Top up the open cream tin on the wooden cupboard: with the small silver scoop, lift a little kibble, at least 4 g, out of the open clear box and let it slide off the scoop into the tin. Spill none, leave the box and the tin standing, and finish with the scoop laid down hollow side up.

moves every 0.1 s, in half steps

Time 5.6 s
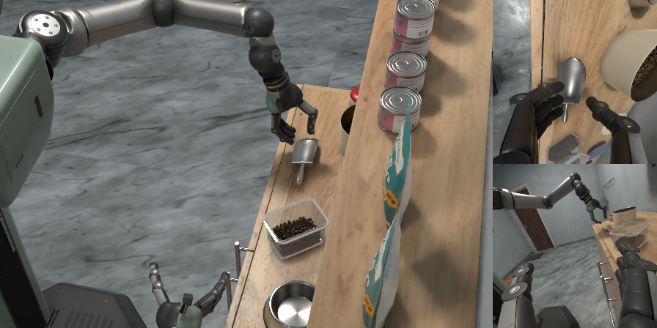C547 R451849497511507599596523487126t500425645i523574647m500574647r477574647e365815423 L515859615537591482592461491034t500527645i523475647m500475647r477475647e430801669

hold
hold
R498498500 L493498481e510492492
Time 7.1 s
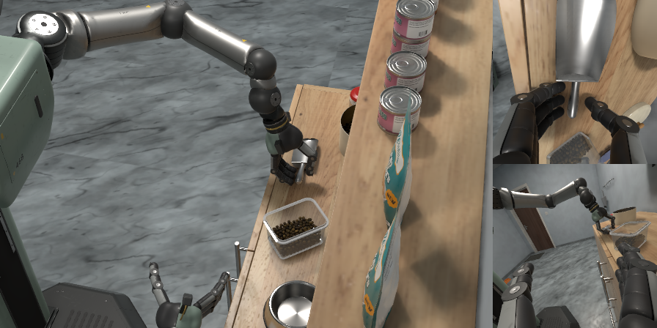C547 R451849497511507599596523487126t500425645i523574647m500574647r477574647e365815423 L515873592536591481591461487029t500524644i523478646m500477646r477477646e437803659

L498504502t500501500
Lt500503501
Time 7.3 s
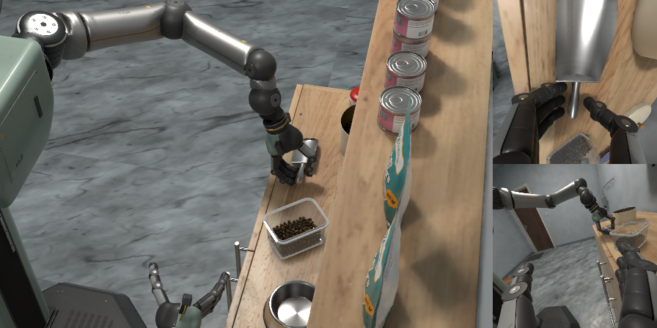C547 R451849497511507599596523487126t500425645i523574647m500574647r477574647e365815423 L515873592536591481591461487029t500524645i523480645m500477647r477477647e437803659

Li500497501
Lt500499500i500499501m500501500r500501500
L498500502t500495500i500502501m500505500r500505500
L495498503
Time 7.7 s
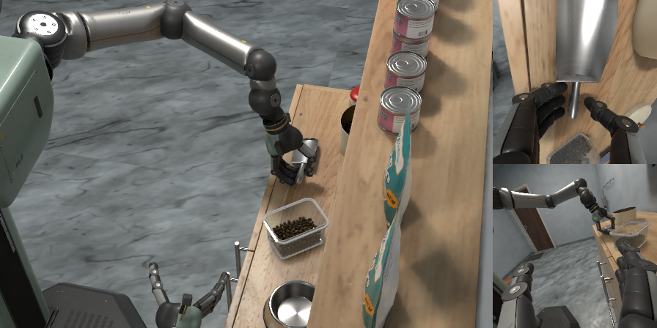C547 R451849497511507599596523487126t500425645i523574647m500574647r477574647e365815423 L515873592536591481591461487027t500523645i523480646m500478647r477478647e437803659

L493498503t500495500i500503501m500505500r500505500
Lt500495500i500504501m500505500r500505500
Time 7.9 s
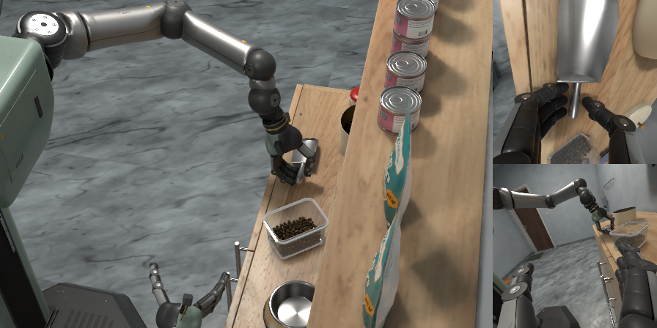C547 R451849497511507599596523487126t500425645i523574647m500574647r477574647e365815423 L514873593536591481591461487020t500520645i523482646m500482647r477482647e437803659

L496496501t500495500i500504500m500505500r500505500
Lt500495500i500505500m500505500r500505500
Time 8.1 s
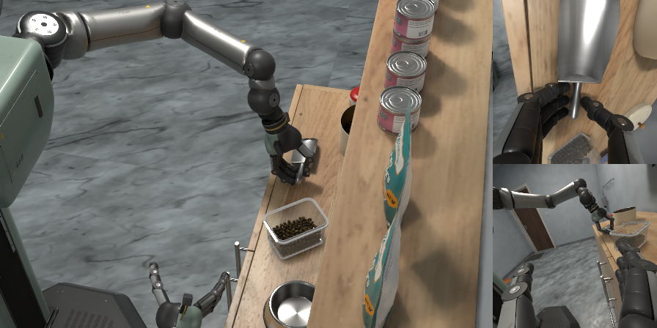C547 R451849497511507599596523487126t500425645i523574647m500574647r477574647e365815423 L514873593536591481591461487015t500518645i523485647m500485647r477484647e437803659

Lt500501500i500505500m500505500r500500499
Lt500501500i500505500m500500499r500499500
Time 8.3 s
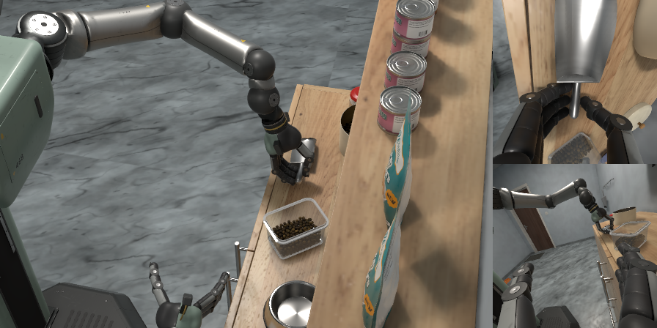C547 R451849497511507599596523487126t500425645i523574647m500574647r477574647e365815423 L514873593536591481591461487014t500517645i523487647m500486647r477485647e437803659

Lt500498500i500500499m500501500r500501500
Lt500485494i500504498m500507497r500508498
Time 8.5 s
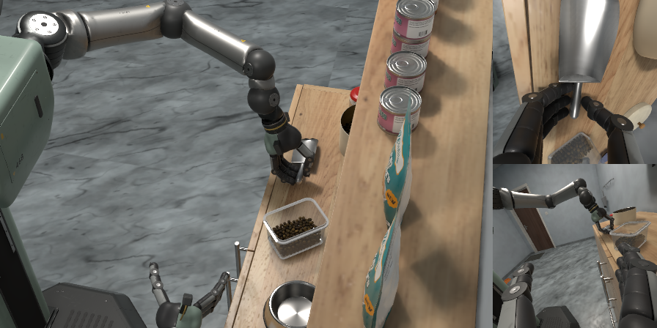C547 R451849497511507599596523487126t500425645i523574647m500574647r477574647e365815423 L514873593536591481591461487015t500519646i523489647m500486647r477484647e437803659

Lt500473487i500510495m500514495r500514495
Lt500467481i500516493m500519492r500519492
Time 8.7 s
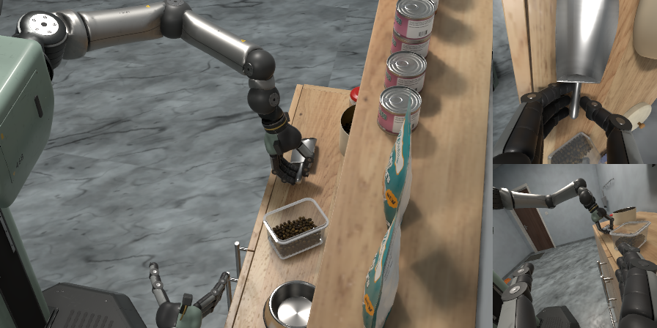C547 R451849497511507599596523487126t500425645i523574647m500574647r477574647e365815423 L514873593536591481591461487012t500516645i523488646m500486647r477485647e437803659

Lt500470482
Lt500471483
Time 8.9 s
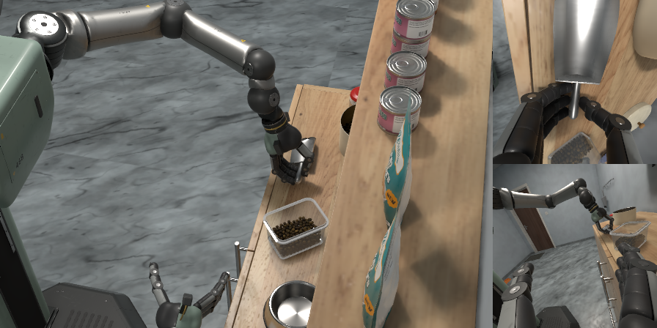C547 R451849497511507599596523487126t500425645i523574647m500574647r477574647e365815423 L514873593536591481591461487010t500514644i523488646m500486647r477485647e437803659

Li500516493
L498490500
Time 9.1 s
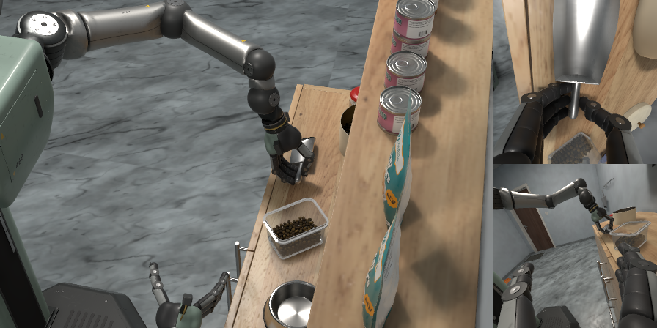C547 R451849497511507599596523487126t500425645i523574647m500574647r477574647e365815423 L514873593536591481591461487010t500514644i523488646m500486647r477485647e437803659

L498478500
L496462497498500502500
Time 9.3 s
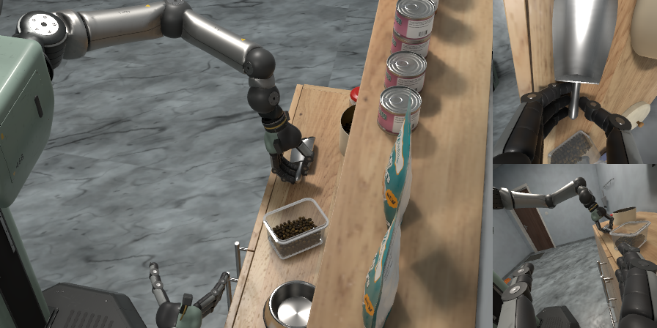C547 R451849497511507599596523487126t500425645i523574647m500574647r477574647e365815423 L514871592536591481591461487010t500513644i523488646m500486647r477485647e437802659

L495448491493500505500
L494434479484498507500
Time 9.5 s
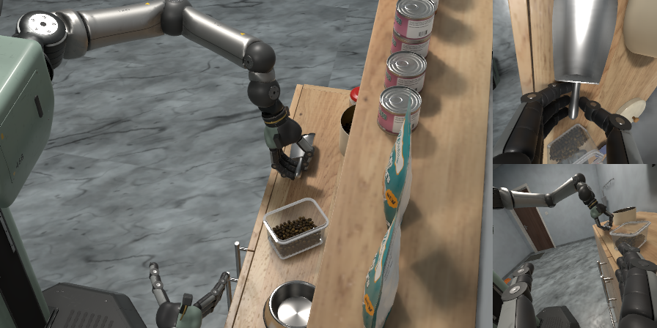C547 R451849497511507599596523487126t500425645i523574647m500574647r477574647e365815423 L514866592535591479592462488010t500513644i523488646m500486647r477485647e437800659

L493422468478496508500
L492416462472496509500t500472484i500517492m500520491r500520491
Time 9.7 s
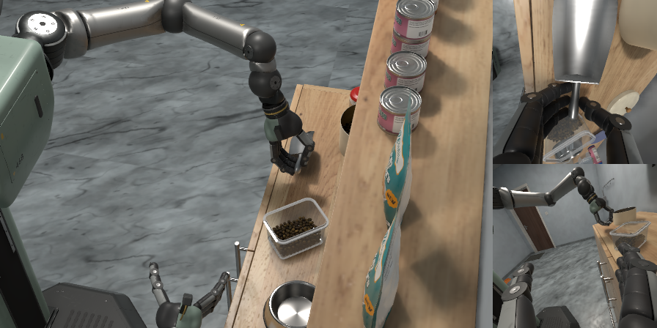C547 R451849497511507599596523487126t500425645i523574647m500574647r477574647e365815423 L513858588532590472593464492010t500513644i523488646m500486647r477485647e438798660

L494412454468498511500e506470499
L494418454465498512500e506466501
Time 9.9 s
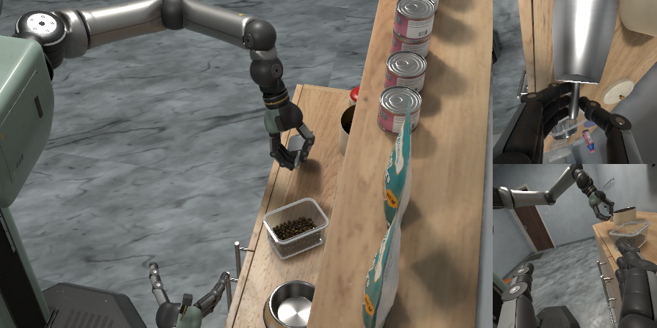C547 R451849497511507599596523487126t500425645i523574647m500574647r477574647e365815423 L512848583529587461594467498010t500513644i523488646m500486647r477485647e438795660

L493428456465498512500
L492436454465498512500
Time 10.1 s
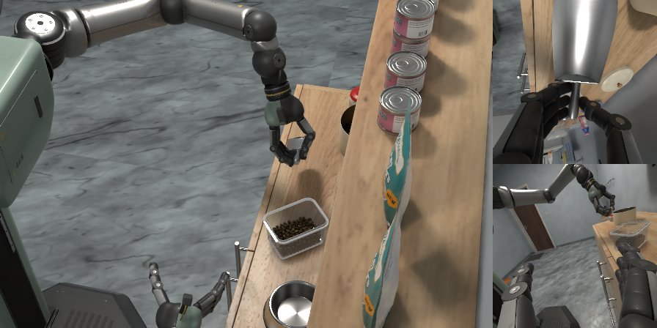C547 R451849497511507599596523487126t500425645i523574647m500574647r477574647e365816423 L512841578526583451596471502010t500513644i523488646m500486647r477485647e438793660

L492444454464498510500
L492454454464498510500
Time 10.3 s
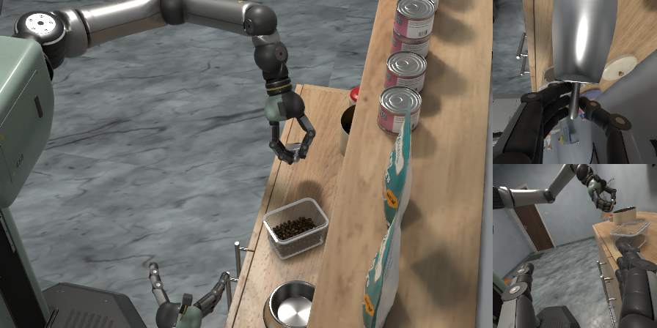C547 R451849497511507599596523487126t500425645i523574647m500574647r477574647e365816423 L511835572523577440597476507010t500513644i523488646m500486647r477485647e438794661

L492460454464498508500
L492464454464500508500
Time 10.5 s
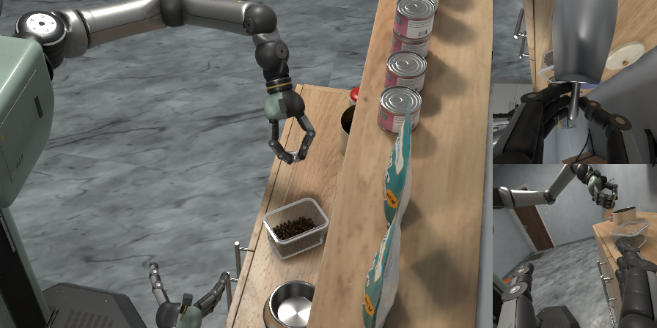C547 R451849497511507599596523487126t500425645i523574647m500574647r477574647e365815423 L510830567521569431597480510010t500513644i523488646m500486647r477485647e438796661

L492466454464500508500
L492468454464500506500
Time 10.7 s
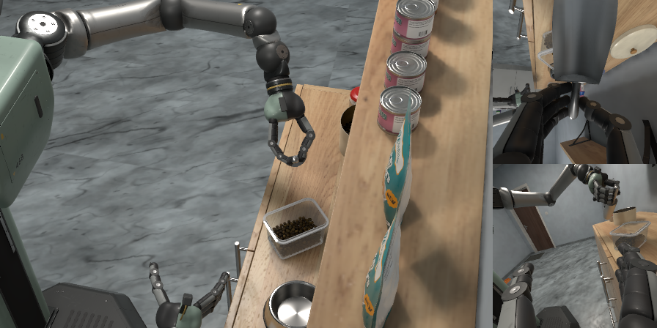C547 R451849497511507599596523487126t500425645i523574647m500574647r477574647e365815423 L510826562519560422598485513010t500513644i523488646m500486647r477485647e437799661

L492470452464500506500
L492472452464500506500
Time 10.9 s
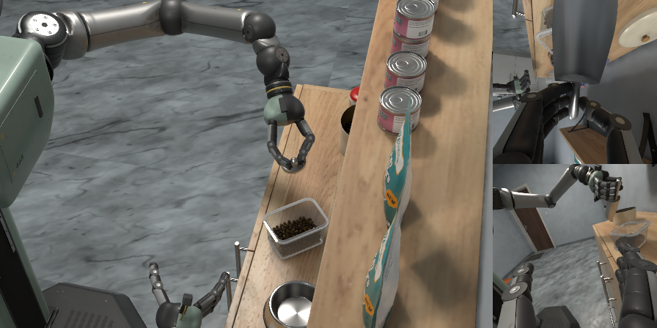C547 R451849497511507599596523487126t500425645i523574647m500574647r477574647e365815423 L509823556518550415598489514010t500513644i523488646m500486647r477485647e436802660

L492474452462500506500
L490478454463500504500t500473485
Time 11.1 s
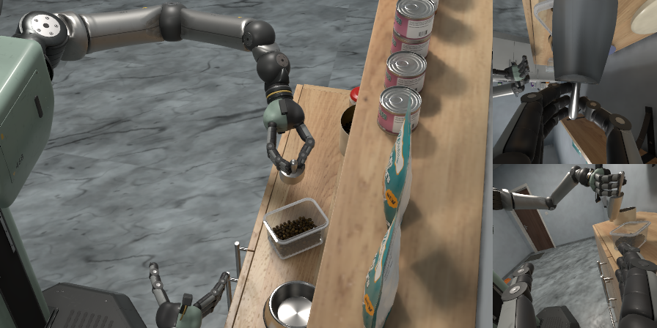C547 R451849497511507599596523487126t500425645i523574647m500574647r477574647e365815423 L509820551517538409599493515010t500513644i523488646m500486647r477485647e435807659

L490480454463500504500
L490484452463500502500
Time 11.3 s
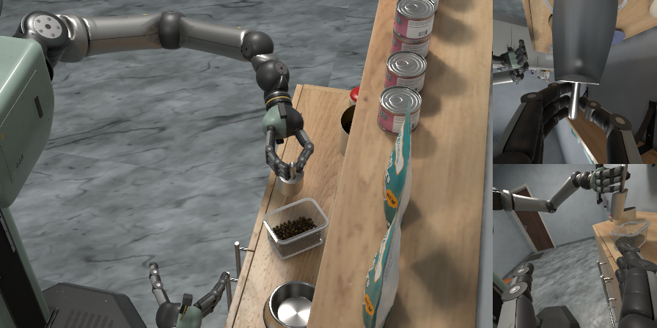C547 R451849497511507599596523487126t500425645i523574647m500574647r477574647e365815423 L508818546516526405599497516010t500514644i523488646m500486647r477485647e434812658

L492490454463500502500
L494494464471498501500
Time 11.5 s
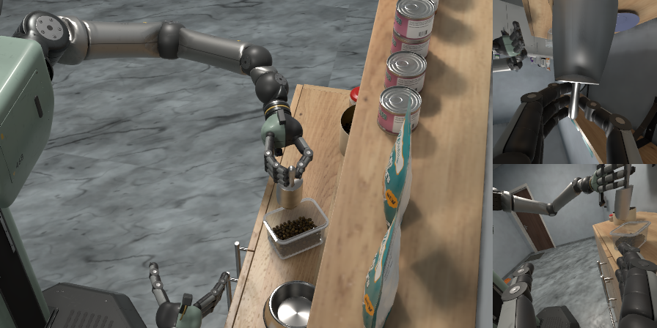C547 R451849497511507599596523487126t500425645i523574647m500574647r477574647e365815423 L507817540516513402599500516010t500514644i523488646m500486647r477485647e433818655

L494496475480498500500
L494496487488500500500
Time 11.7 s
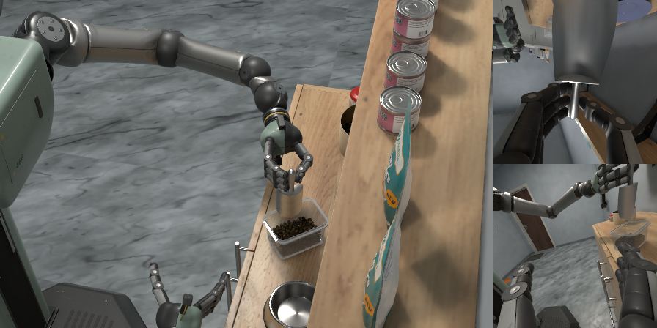C547 R451849497511507599596523487126t500425645i523574647m500574647r477574647e365815423 L507816537516505402599501517010t500514644i523488646m500486647r477485647e432822653

hold
hold
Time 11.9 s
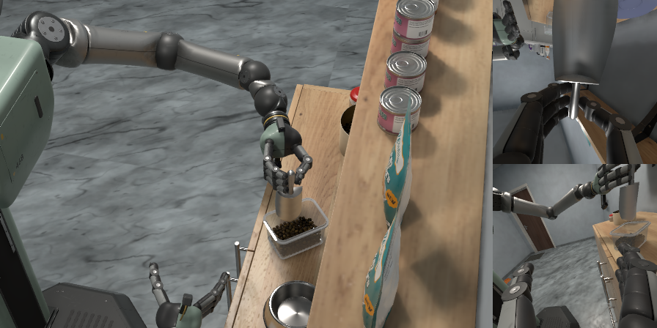C547 R451849497511507599596523487126t500425645i523574647m500574647r477574647e365815423 L507816537516504401599502516010t500514644i523488646m500486647r477485647e432823653

hold
L502512502500504500500
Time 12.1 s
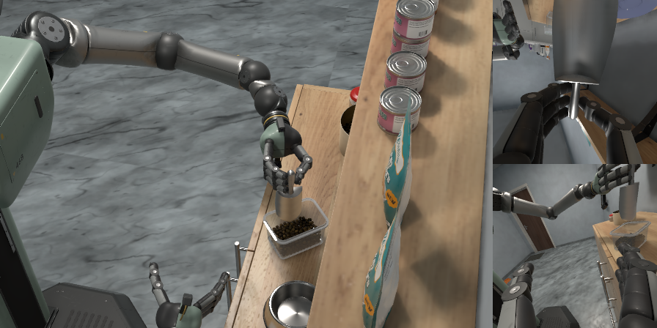C547 R451849497511507599596523487126t500425645i523574647m500574647r477574647e365816423 L507816537516504401599502516010t500514644i523488646m500486647r477485647e432823653

L504528503498508500500
L506544503496508499500t500473486r500521490
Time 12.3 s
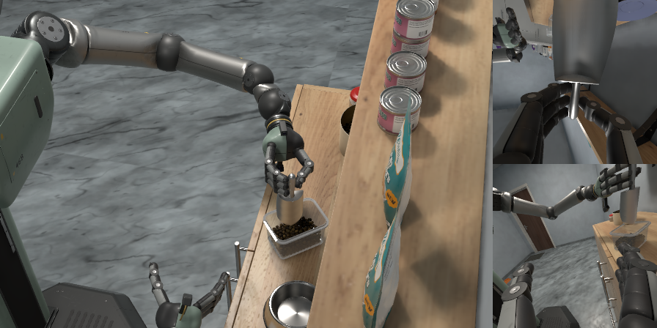C547 R451849497511507599596523487126t500425645i523574647m500574647r477574647e365816423 L507820537513503401599502513010t500514644i523488646m500486647r477485647e432823651

L503556505496504497500
L501564506494502499500
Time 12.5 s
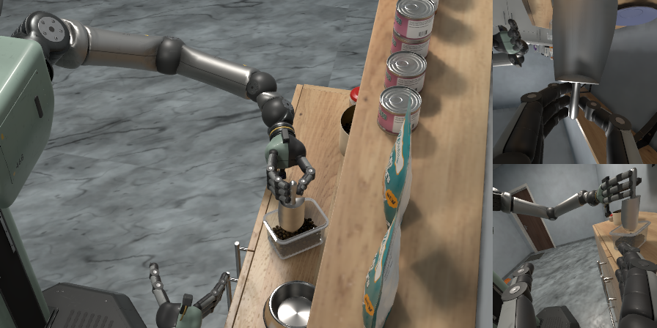C547 R451849497511507599596523487126t500425645i523574647m500574647r477574647e365816423 L508827537511501401599501511010t500514644i523488646m500486647r477485647e432825650

L499560508494500499500
L497548506496500499500
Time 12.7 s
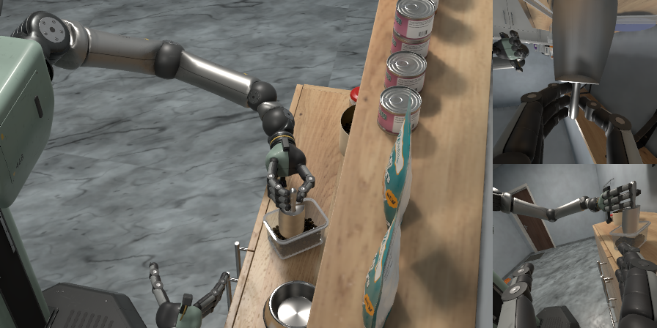C547 R451849497511507599596523487126t500425645i523574647m500574647r477574647e365816423 L508833538511499401599501511010t500514644i523488646m500486647r477485647e431827649

L497536504
L498530502
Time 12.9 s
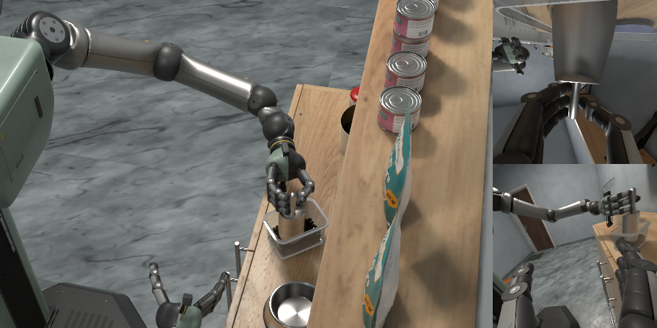C547 R451849497511507599596523487126t500425645i523574647m500574647r477574647e365815423 L508837538511498401599501511010t500514644i523488646m500486647r477485647e431828648

L498528500
L502520498506500501500
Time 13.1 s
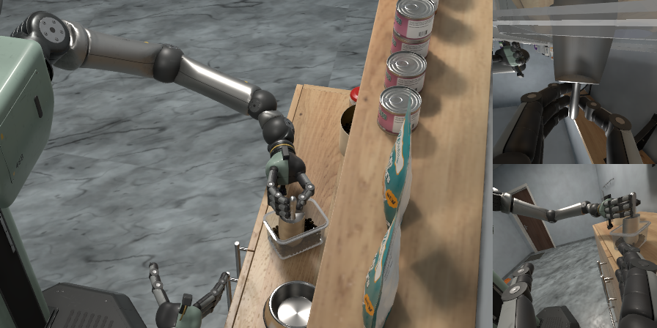C547 R451849497511507599596523487126t500425645i523574647m500574647r477574647e365815423 L508840538511499401599501511010t500514644i523488646m500486647r477485647e431829648

L506514499514500502500
L510506500518500501500
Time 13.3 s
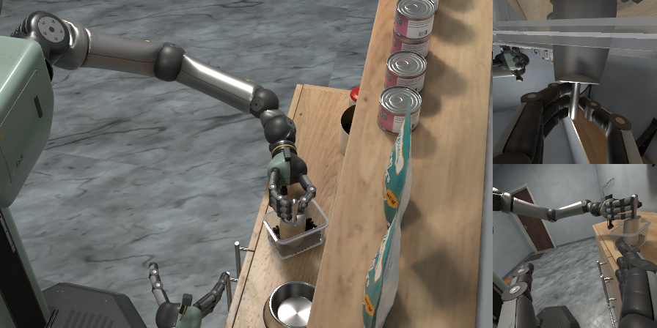C547 R451849497511507599596523487126t500425645i523574647m500574647r477574647e365815423 L509841538511505401599501511010t500514644i523488646m500486647r477486647e432828647

L512502500522500502500
L513502498524500502500
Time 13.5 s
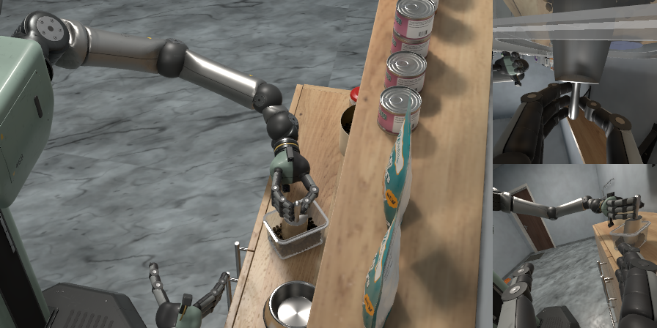C547 R451849497511507599596523487126t500425645i523574647m500574647r477574647e365816423 L511841537511513401599501511010t500514644i523488646m500486647r477486646e434824647

L513502496524500502500
L514500492526500503500
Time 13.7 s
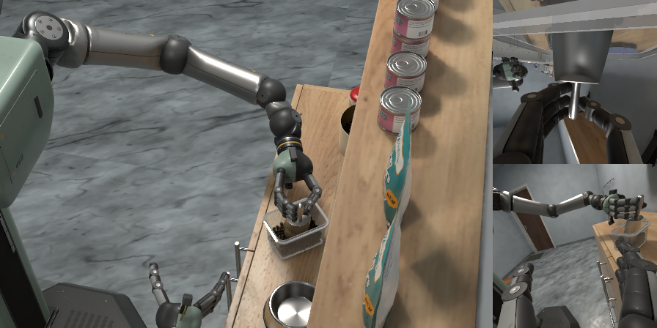C547 R451849497511507599596523487126t500425645i523574647m500574647r477574647e365816423 L512842537511521403599501511010t500514644i523488646m500486647r477486646e437821646

L510498490528500503500
L505490481530500503500
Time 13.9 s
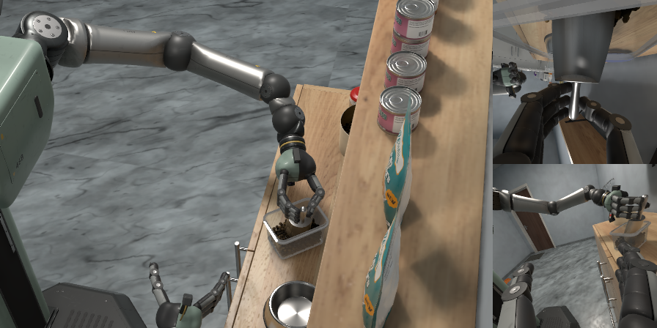C547 R451849497511507599596523487126t500425645i523574647m500574647r477574647e365816423 L513842536510529405599501511010t500514644i523488646m500486647r477486646e440817644

L503484474530500503500
L499484471532498502500
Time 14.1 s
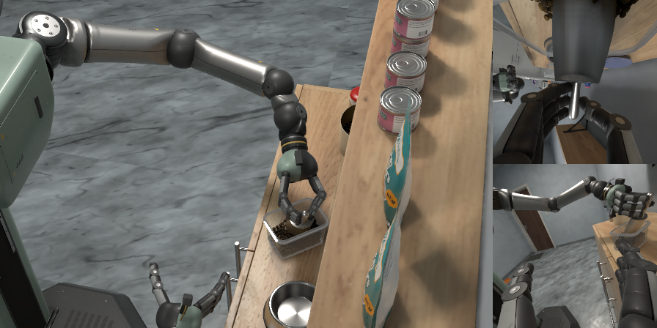C547 R451849497511507599596523487126t500425645i523574647m500574647r477574647e365816423 L514841532510542410599501512010t500514644i523488646m500486647r477486646e443812641

L495490471532498502500
L497492473530498501500
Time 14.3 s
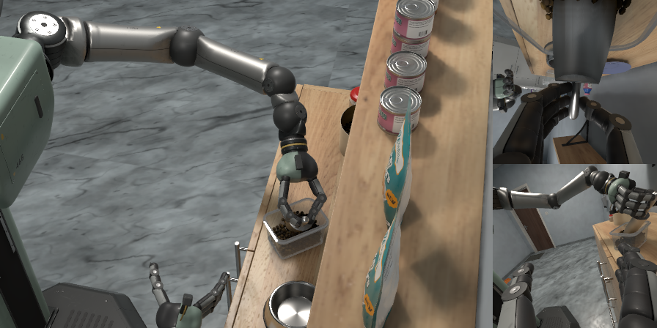C547 R451849497511507599596523487126t500425645i523574647m500574647r477574647e365816423 L514841530511550414599501513010t500514644i523488646m500486647r477486646e446807638

L497494473530498501500
L497498471533498500500
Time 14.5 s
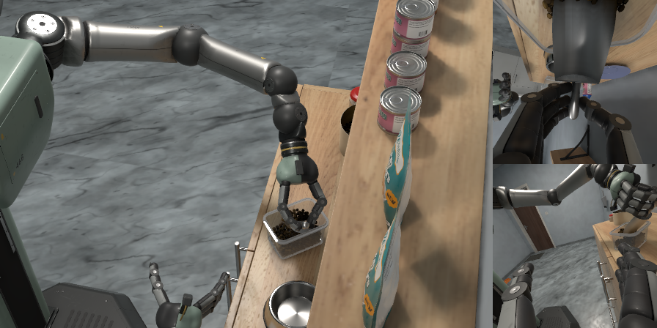C547 R451849497511507599596523487126t500425645i523574647m500574647r477574647e365815423 L514841526511562422599500514010t500514644i523488646m500486647r477486646e448802633

L497500469533498500500
L498500467533496500500
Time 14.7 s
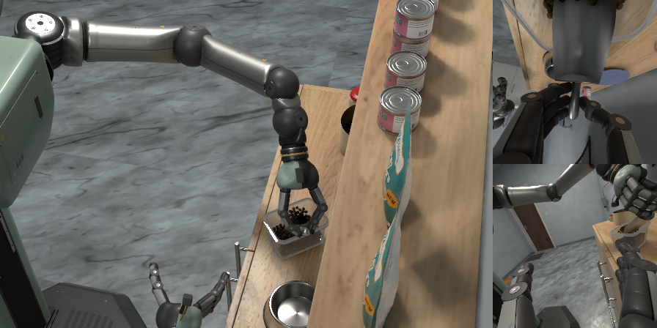C547 R451849497511507599596523487126t500425645i523574647m500574647r477574647e365815423 L514841523512571430599498514010t500514644i523488646m500486647r477486646e451797626

L498502467533496500500
L497504469531498499500
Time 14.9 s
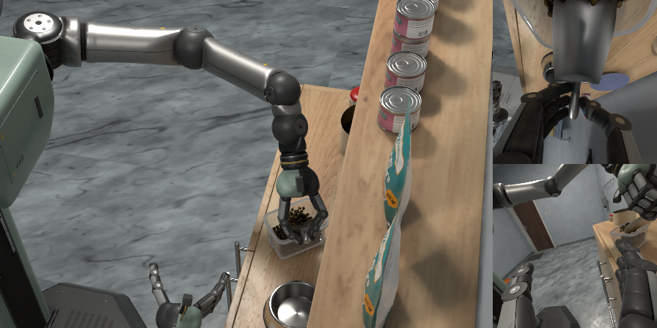C547 R451849497511507599596523487126t500425645i523574647m500574647r477574647e365816423 L514842520512577437599496515010t500514644i523488646m500486647r477486646e452792618

L497502471531500499500t500474486m500521490
L493496472529502495500
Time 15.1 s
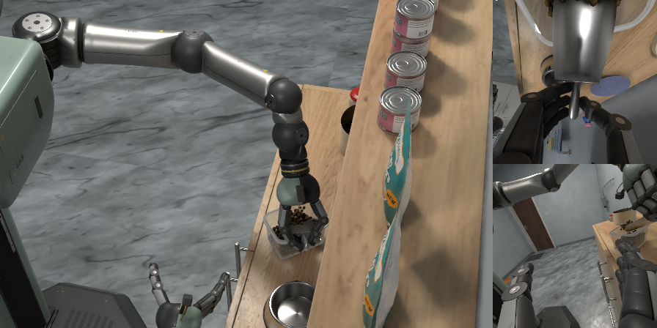C547 R451849497511507599596523487126t500425645i523574647m500574647r477574647e365816423 L514842516513584448599494514010t500514644i523488646m500487647r477486646e453787608

L489488472528504493500
L483490479528508493500
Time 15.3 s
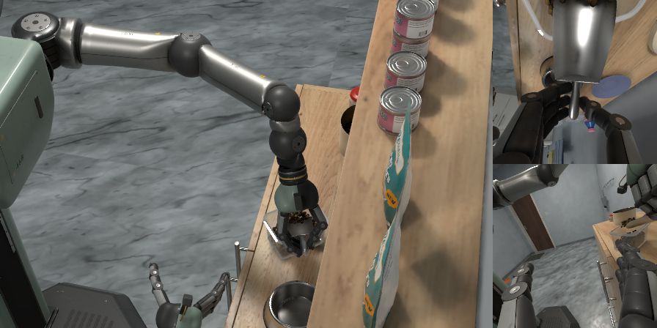C547 R451849496511507599596523487126t500425645i523574647m500574647r477574647e365816423 L513842513514589456599490511010t500514644i523488646m500487647r477486646e452782600

L480496486526512492500
L477508494525516494500e483466436
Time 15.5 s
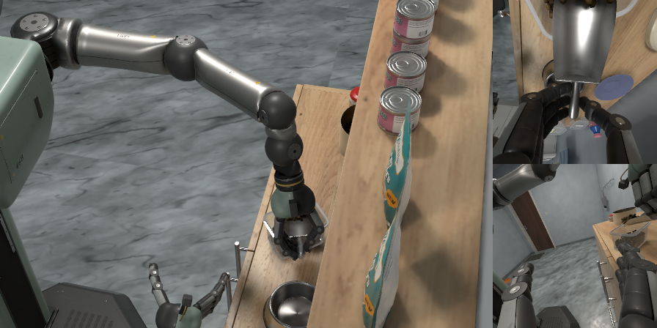C547 R451849496511507599596523487126t500425645i523574647m500574647r477574647e365815423 L511842511514592464599487505010t500514644i523488646m500487647r477486646e451779592

L476516500525520496500e480468438
L477518506523520496500e476476437
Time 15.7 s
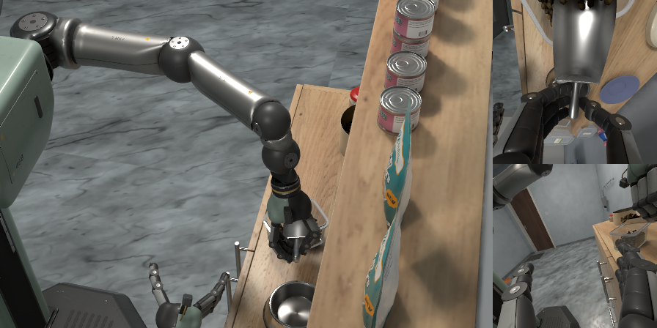C547 R451849497511507599596523487126t500425645i523574647m500574647r477574647e365815423 L509844511513594470599485498010t500514644i523488646m500487647r477486646e449775587

L476520508523520498500e479484446
L476520510523520496500e478488450
